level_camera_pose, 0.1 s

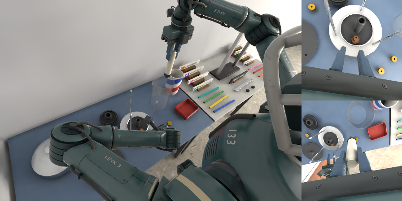R 127 345 527, 0 100 0, 83 0 55, 25. L 53 631 314, -33 82 47, 81 0 58, 28. Base. Camera 766, 9 77 63, 99 -11 0
R532586382500600500583500555025 L513658328467582547581500558028 B500500500

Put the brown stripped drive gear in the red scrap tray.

R532586382500600500583500555015 L514661332466581548582500557028
